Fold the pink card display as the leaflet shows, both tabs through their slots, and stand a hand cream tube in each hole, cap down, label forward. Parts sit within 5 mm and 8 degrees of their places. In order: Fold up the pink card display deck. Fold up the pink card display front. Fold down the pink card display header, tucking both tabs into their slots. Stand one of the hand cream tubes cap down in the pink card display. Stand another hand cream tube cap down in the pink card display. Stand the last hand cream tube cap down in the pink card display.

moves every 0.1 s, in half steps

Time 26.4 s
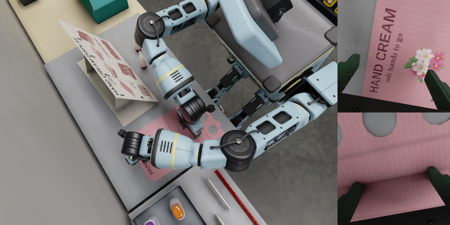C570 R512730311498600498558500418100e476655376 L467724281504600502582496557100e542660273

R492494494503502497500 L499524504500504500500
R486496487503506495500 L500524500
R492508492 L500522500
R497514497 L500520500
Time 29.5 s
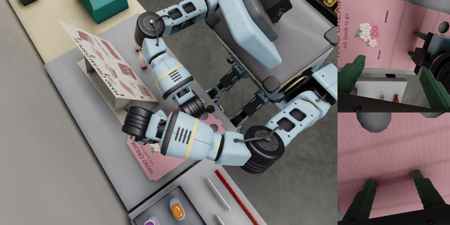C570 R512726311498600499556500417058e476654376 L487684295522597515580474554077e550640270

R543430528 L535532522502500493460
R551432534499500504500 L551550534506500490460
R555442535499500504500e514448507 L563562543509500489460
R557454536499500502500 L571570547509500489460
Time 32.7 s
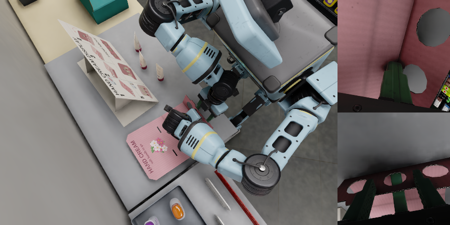C570 R527718321476596484556500417058e484636375 L520728317542587527572450548000e556661256

R502510501497500505500e508498492
R533518522503502495500e507506488 L500508500
R543528530506500492500e508510483 L498490499
R538534527506500492500 L490466494500500500500
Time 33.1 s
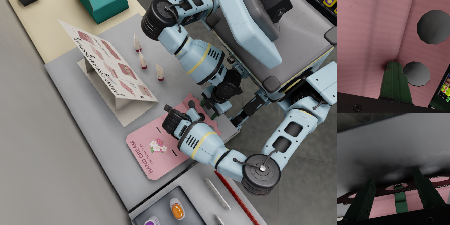C570 R533722325478597486556500417058e486637372 L520726317542587527572450548000e556661256

R530538519 L468452480503500497500
R518538512 L447458465506500492500
R505526505 L439494459507500488500
R498514499 L444532463507500488500
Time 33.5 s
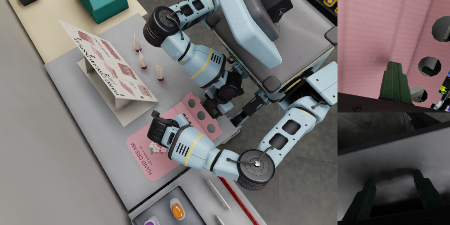C570 R536729328480597487556500417058e487641368 L508722309547582531568443546000e552661259

R488508493498500501500 L470554479506500492500
R480504487497500503500 L494554493503500495500
R469502477 L502534501e495514505
R459502472499500502500
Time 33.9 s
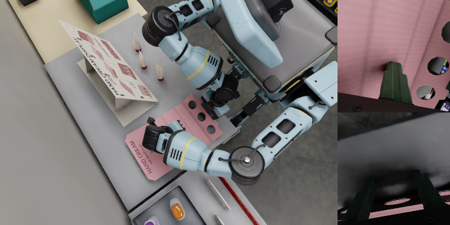C570 R531730324478596485556500417058e486642369 L506728308550580534567440544000e549667262

R458502474
R467502478499500502500 L502520501
R477498483499500502500
R480494489499500502500
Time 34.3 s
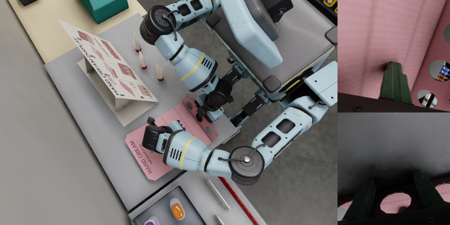C570 R525730320476596484556500417058e484643371 L506728308550580534566440544000e548667263

R483488490497500505500
R485484490496500507500
R482482488494500508500
R477480485492500510500
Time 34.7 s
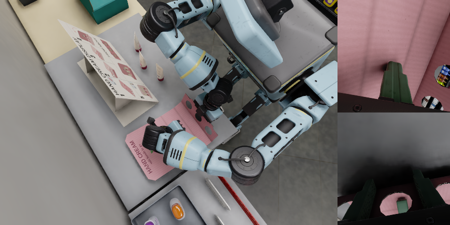C570 R523726318472594481556500417058e485640372 L506728308550580533566440544000e548667263

R472482481492500510500
R467484478494500510500
R462488475494500508500e504486505
R463492477494500508500
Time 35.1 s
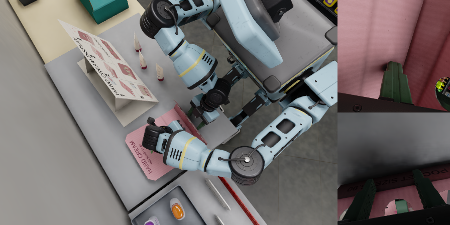C570 R517723314466591477556500417058e485637373 L506728308550580534566440544000e548667263

R475494484
hold
R495500497
hold
R496498499
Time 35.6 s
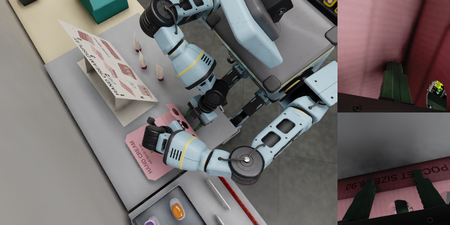C570 R515722313465591476556500417058e485637373 L506728308550580534566440544000e548667263

R497484497499500502500
R495470495497502505500
R487464491
R479464485499500502500
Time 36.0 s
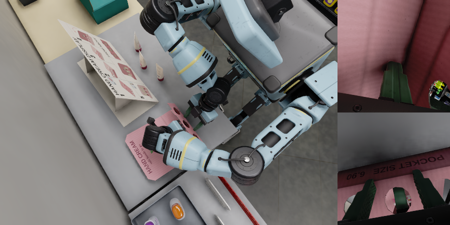C570 R514717312463590476555500417058e486634375 L506728308550580534566440544000e548667263

R472470481497500503500
R470480481497500505500
R475496484
R483514490 L502518501
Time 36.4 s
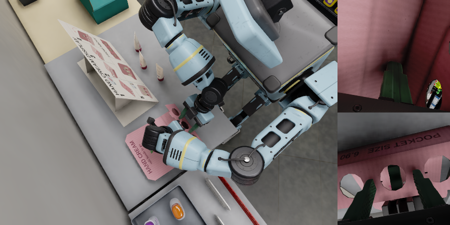C570 R509712309461588474556500417058e485633377 L506728308550580534566440544000e548667263

R490520492 L502512501
R493520496 L500502500
L487484491
R500506500 L470464481499500502540
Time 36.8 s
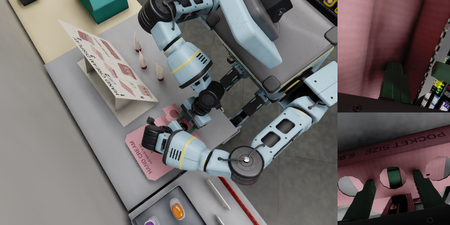C570 R507715307461588474556500417058e484635376 L506727308551580533566439544000e548666263

L452462469493500512540
L444472463485500523540
L439476459482500526540e495464514
L437478457482500526540
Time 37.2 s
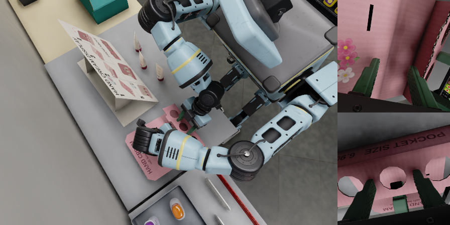C570 R507715307461588474556500417058e484635376 L493719299539588526573453549051e546660266

L436480455481500528539
L436482455483500528500
L434488456485502523500
L432496454486502518500
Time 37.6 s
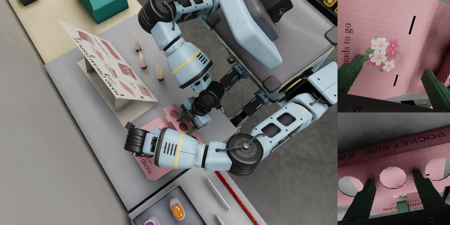C570 R507715307461588474555500417058e484635376 L479715289521597514580474554090e544657270

L430504455488500516500
L432506456490500515500
L457504472
hold
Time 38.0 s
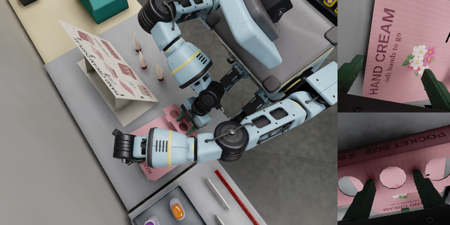C570 R507716307461588474556500417058e484635376 L466716281512599508582486555090e537661281

hold
L500502500
L500506500
L501526504
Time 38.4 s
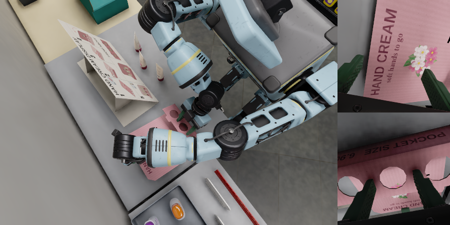C570 R507716307461588474556500417058e484635376 L466716281512599508583486555090e537661281

L502542506e503512495
L508530508
L513504511
L520464511
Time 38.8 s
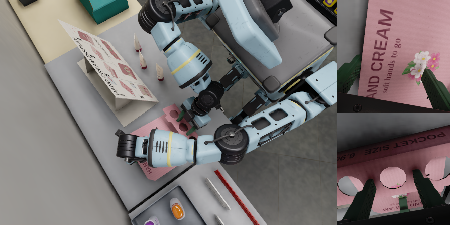C570 R507716307461588474556500417058e484635376 L468722283512599507583486555090e538661277

L523432517503500497500
L528418519508500490500
L533420522512500482500
L538428525513500480500e503468510
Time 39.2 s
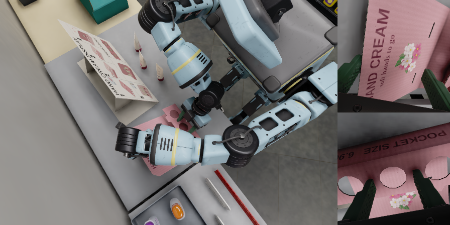C570 R507716308461588474556500417058e484635376 L474705287518598512581478554090e541653275

L540436526513500480500
L541444528511500480500
L538456525511500480460
L523474515507498488460
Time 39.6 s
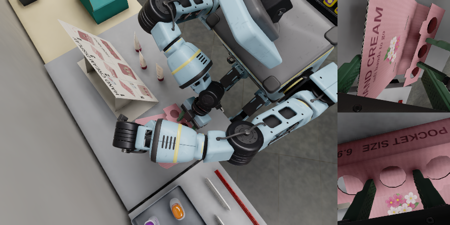C570 R507716308461588474556500417058e484635376 L483693293532592521577462551087e542649276

L505488505503498495460
L500496500502500499460
L500500500500500500460
L500502500500500500460
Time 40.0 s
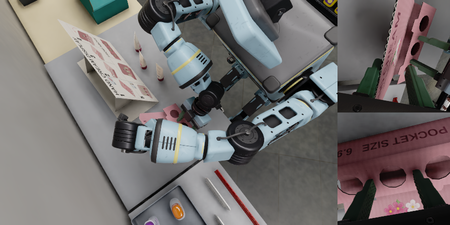C570 R507716308461588474556500417058e484635376 L484691293533592522576460551030e542648276

L500502500500500500470
hold
L499500498500500500500
hold
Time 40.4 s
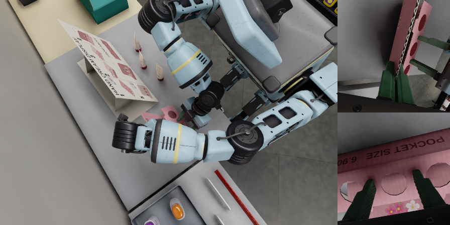C570 R507716308461588474556500417058e484635376 L484691293534591523576459550001e542648276

hold
R498508499499500502500 L505512503495500505500
R496512499 L510522506492500510500
R498514499499500502500 L512518507492500510500
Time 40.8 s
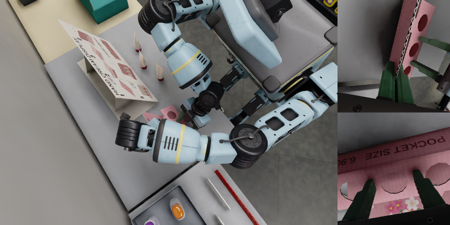C570 R506717307460587473556500417058e484635375 L485693294530593520578464552001e544648272

R498516501499500504500 L512508507492500510500
R501512502 L507504504
L502506501
R501506502502500499500
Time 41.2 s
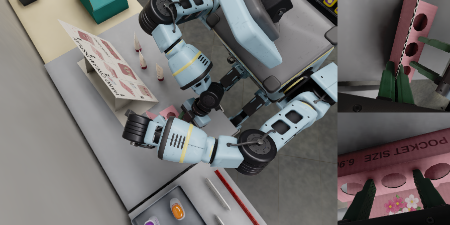C570 R506718307458586472555499417058e485636375 L486694295526595517579469553001e547646269

hold
hold
R505508503 L515502508493500512500
R507510504 L528496517485502523500e546460465
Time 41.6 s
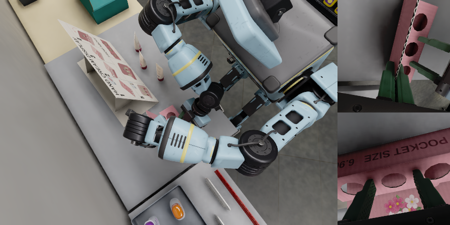C570 R506718307458586471555499417058e485636375 L487693296523596515580473553001e550644267

L532496520483502523500
R505506503 L528500517487500520500
R500508500 L520502513490500515500
L512504507494502510500
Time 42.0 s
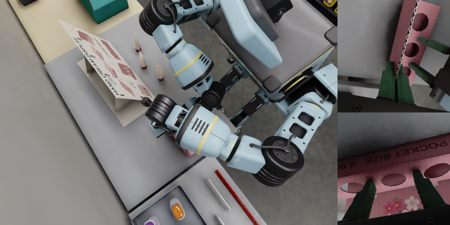C570 R508718308458586472556500417057e485636374 L493692300507600504583492555001e558637262

R495510497 L507504504497502505500
R495512497 L505504503497500503500
R493514496 L505504503499500502500
L505504503499500502500
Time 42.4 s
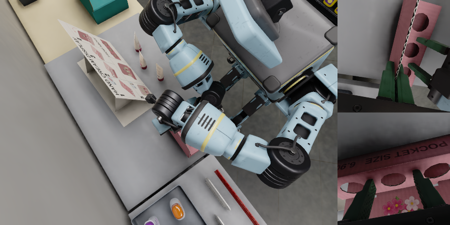C570 R508718308459587472556499417058e485636374 L495692301502600502583497556001e560636261

R490514494 L507504504497502505500
R488512493 L508504506497502505500
R485512492 L507504504499500502500
R483510492 L505504503500500500500
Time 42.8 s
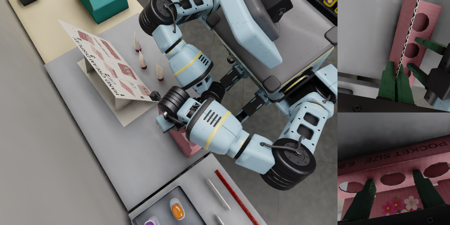C570 R507719308459587471556499417058e485636374 L496692302497600498583503555001e562634260

R486510493
L502504501501500498500
hold
hold
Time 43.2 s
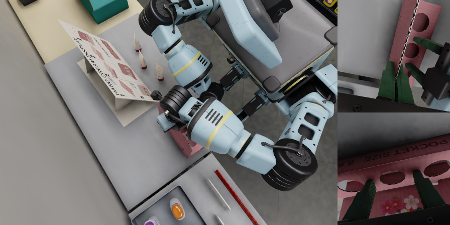C570 R507719307459587472556499417058e484636375 L497692302496600498583504555001e562634260

R494506500 L495502497505500495500
R496504501 L492502494504500493500
L495502495505500495500
hold
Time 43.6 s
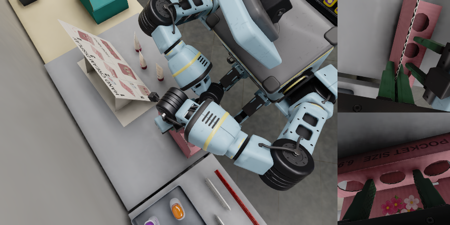C570 R506719307459586472556499417058e485636374 L495692301499600500583501555001e561635260

hold
R498502501e505494496
R500500500 L499502498
R499500498
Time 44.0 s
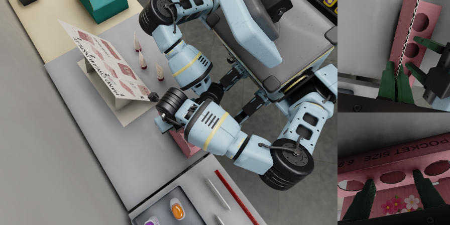C570 R506718307458586472555500417058e485635374 L495692301499600500584501555001e561635260

R498502499
R495502497
R493502496
hold
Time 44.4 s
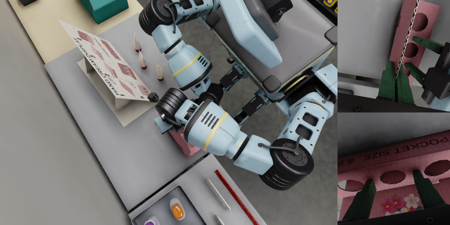C570 R505718306458586472555500417058e485635374 L495692301500600500583501555001e561635260

hold
hold
R498504499 L502502501499500502500
R495504495 L505502503
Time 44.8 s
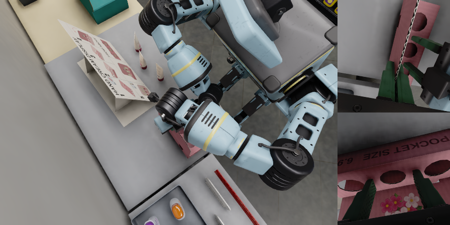C570 R505718306458586472555500417058e485636374 L496692301499600499583501555001e562634260

R492504494
R490506494
hold
hold
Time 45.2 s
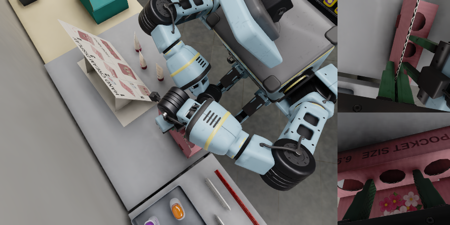C570 R504718305459587472556499417058e485636375 L496692301498600499583502555001e562634260

hold
R505480509 L500500500500500500535
R513454525502500499500
R501446556505496495500
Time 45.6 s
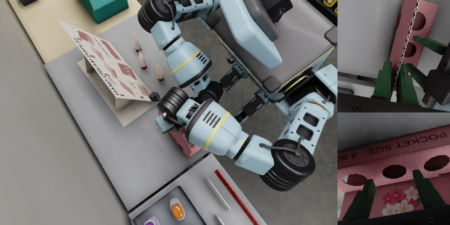C570 R505715307459587472556500417058e484633377 L496692301498600499583502555009e562634260

R479450584506494492500 L501494502
R468456596508492490500e459470609 L499462502
R469460600509492487508e457488615 L505430495
R471466601509492487500e456510620 L532436466
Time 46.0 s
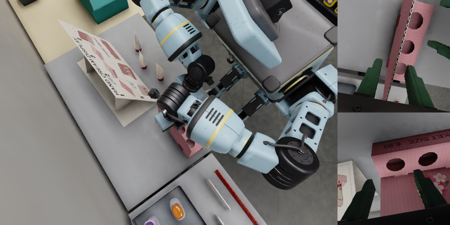C570 R500703328467591475560500420066e475628400 L497684301498600499584502555036e563631261

R472476603509492489500e454534620 L558458439
R473486605509492489500 L577474417501500498500
R472492609509492489500 L585478409e599504444
R475494613511490489500 L589482407e602510449
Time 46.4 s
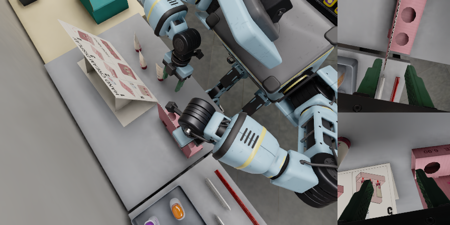C570 R494700351476595478565499424066e468634428 L512676284498600499583502555036e582630250

R475492615511490489500e502546630 L591482407e602518456
R475494613511492489500e510560628 L590482405501498498500e602524464
R476496604510492491500 L588484406e596528472
R484496564 L588482406e592530479
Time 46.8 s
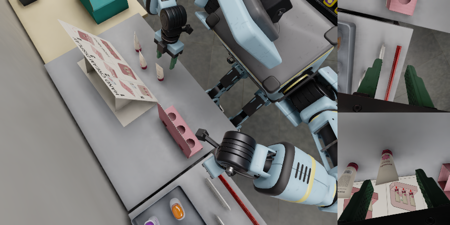C570 R488698375485597484570499429066e471645456 L532672263499600500583501556036e605636241

R495498520 L582482413499500498500
R500500500504500499500 L551492445
L517498479
hold
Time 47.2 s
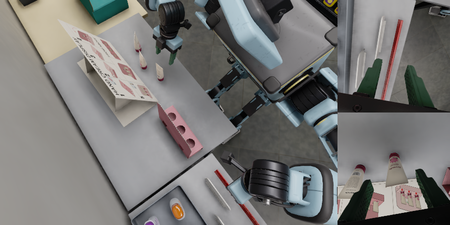C570 R488698378485598486571500429066e471646458 L544670251499600500583501556036e616640239

hold
hold
R500500500
R486510487
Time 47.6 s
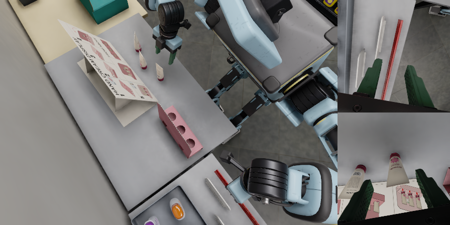C570 R488698378485598486571500429066e471646458 L544670251499600500583501556036e616640239

R466528466498502501500
R464538460
R479540477
R492530492
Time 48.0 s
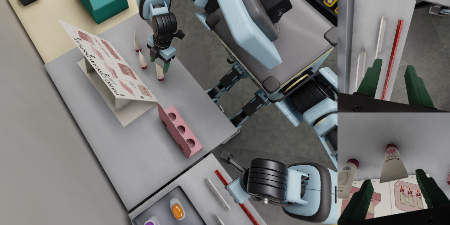C570 R482704372485598485570500429066e468649453 L543670251500600500583501556036e616640239

R498514499
L500500500
hold
hold
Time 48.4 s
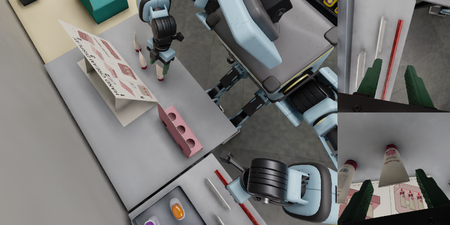C570 R481707371485598485570500429066e468650453 L543670251499600500583501556036e616640239

R501500502500500500471
hold
hold
hold
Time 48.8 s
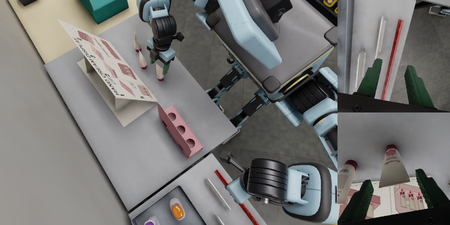C570 R481707371485598485570500429062e468650453 L543670251499600500583501556036e616640239

hold
hold
hold
hold
R500480500
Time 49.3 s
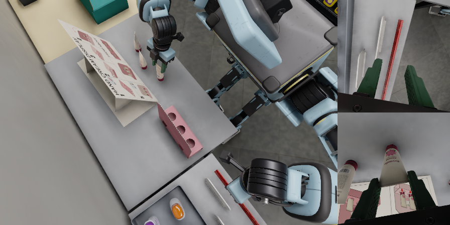C570 R481707371485598485570500429043e468650453 L543670251499600500583501556036e616640239

R502444499500502500500
R508424490500504500500e508458490
R514424474500506500500e506448467
R527444445500508500500e498448432
